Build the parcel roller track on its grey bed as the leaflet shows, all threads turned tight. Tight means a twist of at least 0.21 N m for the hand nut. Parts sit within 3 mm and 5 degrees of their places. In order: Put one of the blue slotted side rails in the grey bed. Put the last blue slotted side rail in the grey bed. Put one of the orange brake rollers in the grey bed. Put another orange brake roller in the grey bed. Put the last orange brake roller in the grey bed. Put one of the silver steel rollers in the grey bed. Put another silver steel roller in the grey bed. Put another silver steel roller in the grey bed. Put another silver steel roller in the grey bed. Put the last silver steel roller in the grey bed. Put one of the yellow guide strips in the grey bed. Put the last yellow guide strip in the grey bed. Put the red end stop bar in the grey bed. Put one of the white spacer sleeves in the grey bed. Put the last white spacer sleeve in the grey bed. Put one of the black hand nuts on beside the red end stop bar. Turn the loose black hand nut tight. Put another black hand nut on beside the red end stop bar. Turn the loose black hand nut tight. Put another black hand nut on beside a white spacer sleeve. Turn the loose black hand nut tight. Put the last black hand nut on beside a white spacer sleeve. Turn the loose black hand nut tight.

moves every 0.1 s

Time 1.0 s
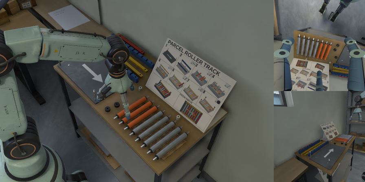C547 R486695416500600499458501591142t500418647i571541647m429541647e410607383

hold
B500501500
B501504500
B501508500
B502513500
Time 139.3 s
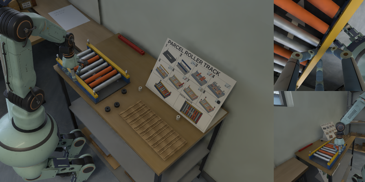C547 R417758514504600500426503433030t500485647i523514647m477514646e392636455

R499500500t500501500i499500500m501500500
R499500499t500498500i502501500m498501500
R498500499t500496500i504501500m496501500
R499500499t500486499i508503500m492503500
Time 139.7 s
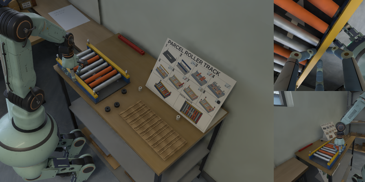C547 R416758514504600500426503433036t500481647i525516647m475516646e392636455

Rt500484499i506502500m494502500
R500500500t500489499i500499500m499500500
Rt500498500i497497500m503498500
R500499500t500504500i495497499m504497500
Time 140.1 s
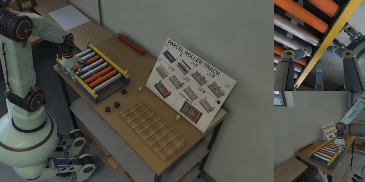C547 R416758514504600500426503433047t500469646i527516647m473516646e392636455

R500494500m504497500
R501488502500502500500t500503499i494496498m505497498
R507485508501509499500t500499500i500499500m501500500
R516485517501519499500t500505499i494497498m506497498
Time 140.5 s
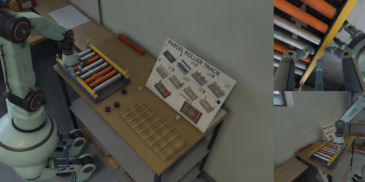C547 R419753516505600501420505440039t500472646i523513646m476514646e391635453

R528487531502532499500t500499501i501501501m498501501
R537490541504543499500t500503499i495498499m504497499
R542494547505549499500t500498500i503502501m497501501
R544496549506551500500t500499501m498501501
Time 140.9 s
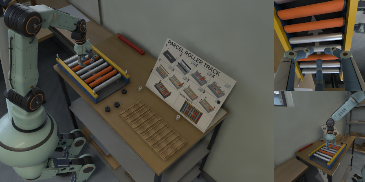C547 R435749534507600503400507502036t500473646i522513646m478513646e397638465

R545498549507552500500t500498501
R545500548508552500500
R545502549508552500500
R545503548508552501500
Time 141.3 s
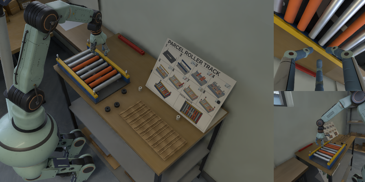C547 R454749555510599507431502572040t500472647i524514646m476514647e408646482

R545504548509553501500
R545505548510552502500
R544506548511551502500
R544507548511552503500
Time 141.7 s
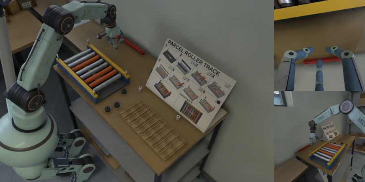C547 R474751576514598511502489599040t500472647i524514646m476514647e419660499

R543510546511550503500
R542513545512549503500
R536515539511541503500
R528516530509532503500
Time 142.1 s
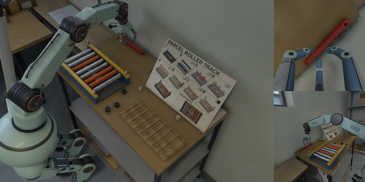C547 R491757594517597515564477574040t500472647i524514646m476514647e428681513

R515516517505519501500
R506514508503508500500
hold
hold
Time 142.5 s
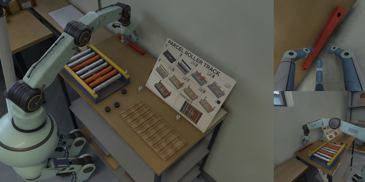C547 R493761597519597517572475564040t500472647i524514646m476514647e431690517

R500500500
hold
hold
hold
R501506501
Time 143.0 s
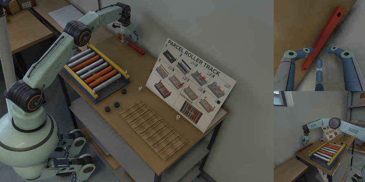C547 R493761597519597517572475565040t500472647i524514646m476514647e431690517

R502512502
R502513502
R502510502
R501507501499500501500
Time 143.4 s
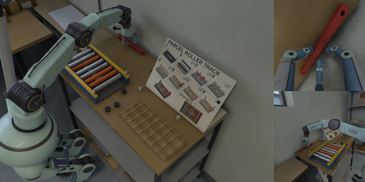C547 R494766598519597517572475565040t500472647i524514646m476514647e431693518

R500505500498500502500
R500503500498500502500
R500501499498499502500
R498500498498499502500
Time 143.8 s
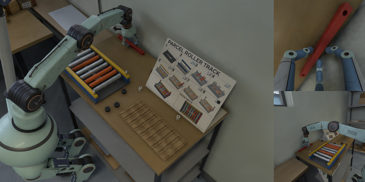C547 R494767598516598514572479566040t500472647i524514646m476514647e432698520

R497500497499500501500
R494500495
R492500493
R491500492
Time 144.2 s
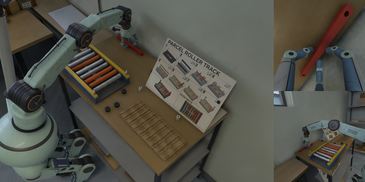C547 R492768596515598513573480566040t500472647i524514646m476514647e431693518

R491500492499500501500
R491500492
R490500492
R490500491
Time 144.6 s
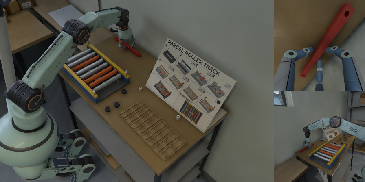C547 R488768592514598513573481566040t500472647i524514646m476514647e430686515

R492500492
R497499497499500501500
R502500502498500502500
R503502503498500502500
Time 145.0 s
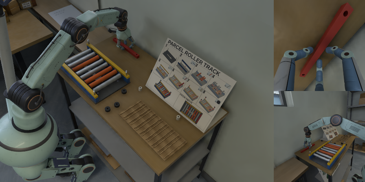C547 R486767591513598511573483566040t500472647i524514646m476514647e429685515

R501504501498500502500
R500504500498500503500
R500504500498500503500
R500503500498500502500
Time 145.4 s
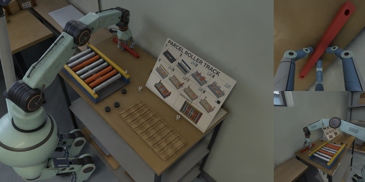C547 R486769591509599508574488567040t500472646i524514646m476514647e431690517

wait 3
R500500500
Rt500499501
hold
hold
Rt500505502i499499501m501499500
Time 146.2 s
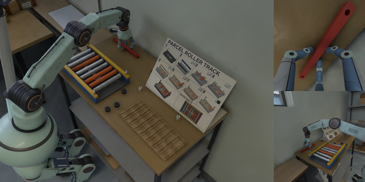C547 R486769591508599507574489567039t500473647i524514646m476514647e431691517

Rt500508500
Ri499499500
hold
Rt500503499
Ri499499500m501500500
Rm501499500
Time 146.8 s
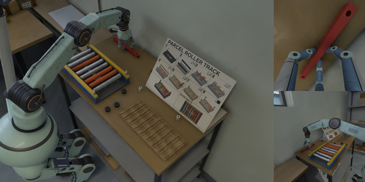C547 R486769591508599507574489567033t500480647i523514647m477514647e431690517

Ri498497500m502499500
Ri498497499m502498500
Ri498497499
Ri498497498m501498499
Rm500498499
Rt500505501i495496499m505495499
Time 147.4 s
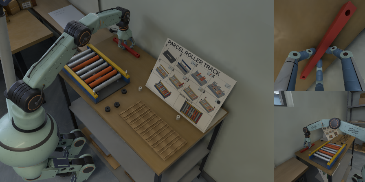C547 R486769591509599507574489567032t500480647i522513646m478513646e431690517

Rt500510497i497497501m504496500
hold
Ri498496500m502496500
Rt500508497m502494499
hold
Rt500507498
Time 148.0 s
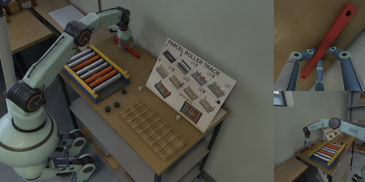C547 R486769591509599507574489567030t500482648i522514648m478513648e431690517

hold
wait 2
R500494499
R500487496500498500500
R497478485500493500500
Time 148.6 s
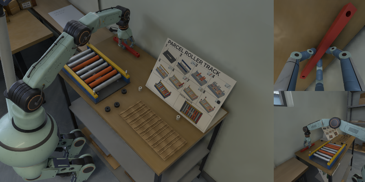C547 R486766590508599507573489568030t500481648i522514648m478513648e431689516

R495473472499486500500
R493470458499479500500
R491473448498475501500
R489476443498473501500
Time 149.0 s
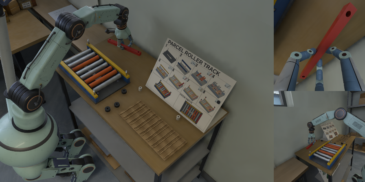C547 R483755573506600508551490586030t500481648i522514648m478513648e427669503

R489479441498471501500
R489480440498470501500
R489482439499470501500
R489484439499470502500
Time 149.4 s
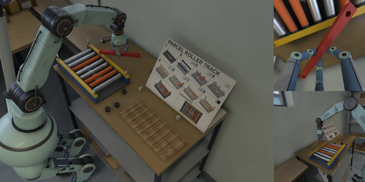C547 R478746547501600508509492599030t500481648i522514648m478513648e420652485

R489486439499470501500
R489488439500470501500
R488489439500470501500
R489491441500471501500
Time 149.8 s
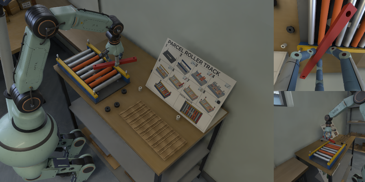C547 R472741520496600508464491593030t500481648i522514648m478513648e410643470

R490494444500472501500
R492499454501477500500
R495503467500484500500
R497507481499491500500
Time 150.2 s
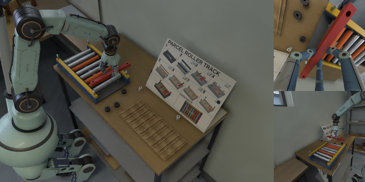C547 R468740501493599508436489576030t500481648i522513648m478513648e403639463

R499509493499496500500
R500506499
hold
hold
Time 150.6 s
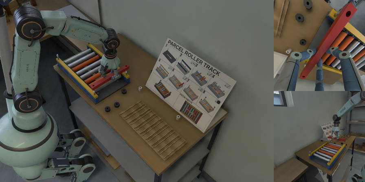C547 R468743499492599507433490573030t500481648i522513648m478513648e403639463

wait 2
R500500499
R500500497
R500501497499500500500
R500503498
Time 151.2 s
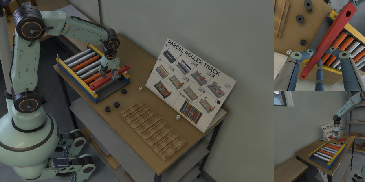C547 R468743498493599507433490573030t500481648i522513648m478513648e403639463

R500505500
R500505500
R500505500
R500505500
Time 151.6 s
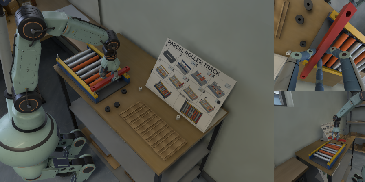C547 R468745498492600506433490573030t500481648i522513648m478513648e404639463

R499505500
R499505500
R500505500
R501505500
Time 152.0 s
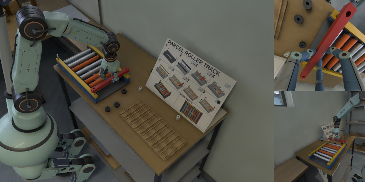C547 R468748498492600506433490573030t500481648i522513648m478513648e405640464

R500505500
R500505500
R500504500
R500502500
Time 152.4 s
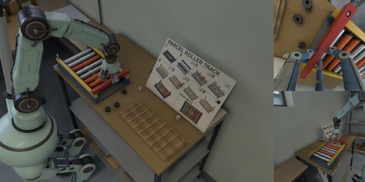C547 R468750498492600506433490573030t500481648i522513648m478513648e406640464

hold
hold
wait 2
R500504500
R500509500
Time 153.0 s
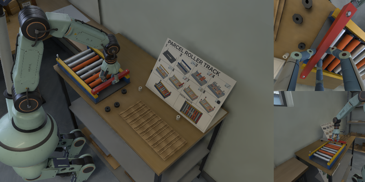C547 R468751498492600506433490573030t500481648i522513648m478513648e407640464

R500509500
R500507500
hold
hold
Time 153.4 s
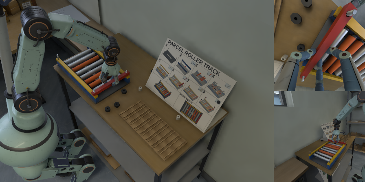C547 R468754498492600506433490573030t500481648i522513648m478513648e408641465

hold
Rt500504499i499498500m501497500
Rt500501500i499500500m501500500
R499500501t500498500i502501500m498501500
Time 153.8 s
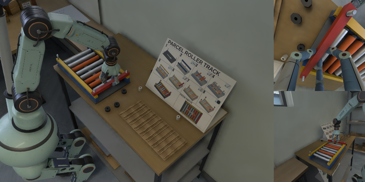C547 R468754498492600506433490573031t500480649i522514648m478514648e408641465

Rt500496499i504502499m496502499
R499500501t500488499i508504499m492504499
Rt500490498i505502499m496502499
Rt500495498i500499499m500499499
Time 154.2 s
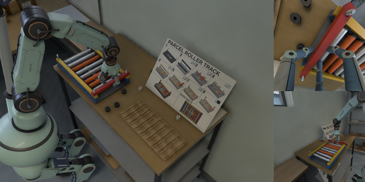C547 R468754498492600506433490573047t500470647i528517647m473516647e408641465

Rt500501499i497497499m503498499
R500499500
R501493500500501500500t500502500
R504486500500504500500
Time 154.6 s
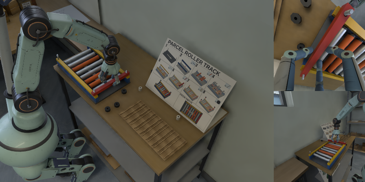C547 R468752498493600506434490574041t500472646i525514646m475515646e408641465

R514481501498514500500
R527481501497525501500
R542490502496538501500
R553501502495548500500
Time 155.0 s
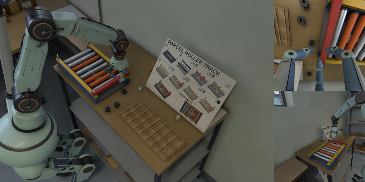C547 R482746499494600504473494596041t500472646i525514646m475514646e412643466

R556512503494553499500
R556521503495553499500
R548528502496546498500
R537531501497536498500
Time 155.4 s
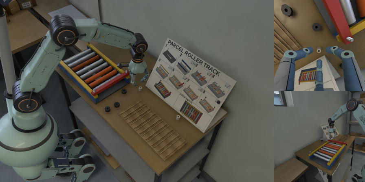C547 R504755499497600499544502590041t500472646i525514646m475514646e430654472

R521527501499521498500
R508520501500508498500
R501510500
hold
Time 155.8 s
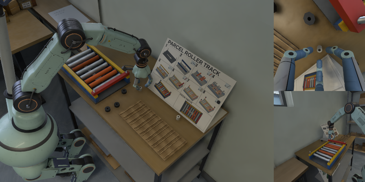C547 R508762500499600499555501584041t500472646i525514646m475514646e436660474

hold
R500500500500500500500
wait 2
R500503500t500505500i496498500m504498500
R500508500
R500513500i496498500m504498500
